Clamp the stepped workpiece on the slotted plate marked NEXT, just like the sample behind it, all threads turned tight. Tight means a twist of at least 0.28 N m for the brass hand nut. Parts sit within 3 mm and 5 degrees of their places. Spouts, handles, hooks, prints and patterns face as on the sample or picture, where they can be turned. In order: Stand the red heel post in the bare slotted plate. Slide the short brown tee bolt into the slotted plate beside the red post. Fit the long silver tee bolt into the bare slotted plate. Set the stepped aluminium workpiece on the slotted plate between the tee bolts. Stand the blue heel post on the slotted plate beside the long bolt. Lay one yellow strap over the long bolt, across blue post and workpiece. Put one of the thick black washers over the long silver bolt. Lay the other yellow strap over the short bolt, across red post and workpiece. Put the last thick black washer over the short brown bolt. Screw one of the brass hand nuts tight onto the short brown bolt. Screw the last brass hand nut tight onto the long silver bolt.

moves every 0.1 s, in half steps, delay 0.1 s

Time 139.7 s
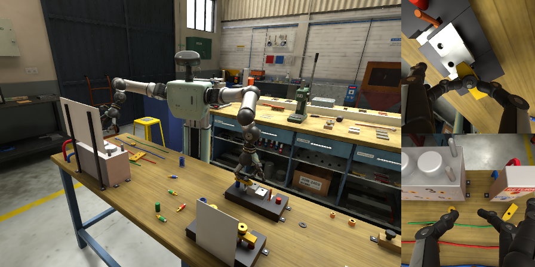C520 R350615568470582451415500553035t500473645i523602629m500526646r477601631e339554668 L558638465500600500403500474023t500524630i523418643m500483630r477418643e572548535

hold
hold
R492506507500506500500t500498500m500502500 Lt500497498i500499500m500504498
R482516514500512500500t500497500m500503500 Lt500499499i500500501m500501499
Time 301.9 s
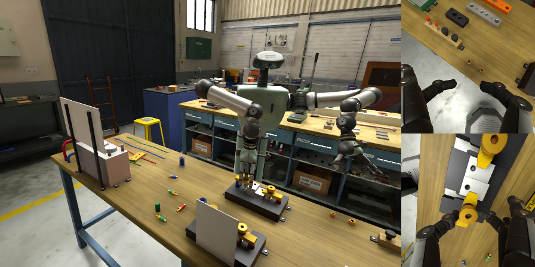C520 R559634466500600500475500403030t500476644i523580645m500523646r477577645e506538513 L666616442495582443400500509039t500530629i523399631m500472631r477397629e728545526

hold
Rt500507498m500488496
Rt500502499m500496499
Rt500499500m500501500
hold
Rt500499500m500501500
Rt500499500
Rt500497500m500503500
Rt500494500i500508496m500506500r500508496
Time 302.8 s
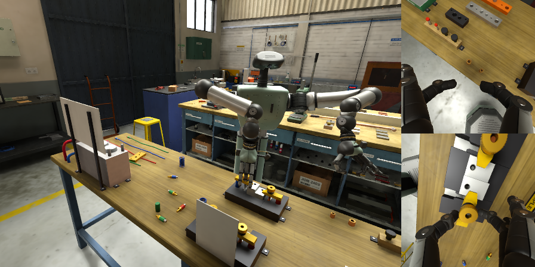C520 R558634466500600500475500403034t500474645i523580645m500526647r477577645e506538513 L666616442495582443400500509039t500530629i523399631m500472631r477397629e728545526

Ri500513492m500505500r500514492
Ri500513492r500514492
Ri500511493r500513492
Ri500510492r500510494
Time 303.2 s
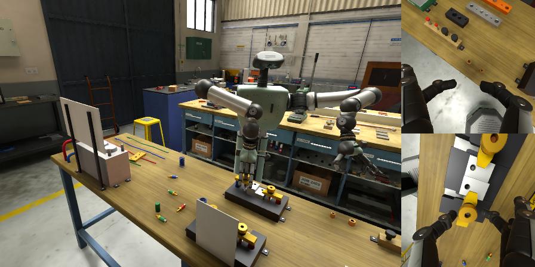C520 R558634466500600500475500403044t500469645i523591639m500531647r477589639e506538513 L666616442495582443400500509039t500530629i523399631m500472631r477397629e728545526

Ri500507494r500508494
Ri500506494r500506495
Ri500506495
R499498503500498500500
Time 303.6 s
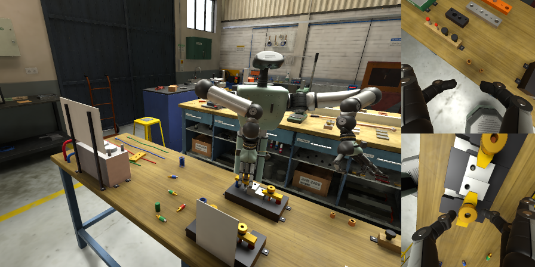C520 R559634466500600500475500403045t500468645i523598634m500531647r477598633e506538513 L666616442495582443400500509039t500530629i523399631m500472631r477397629e728545526

R499498503500496500500
R499498503500494500500r500504496
R498498501500488500500
R496498502498452501500
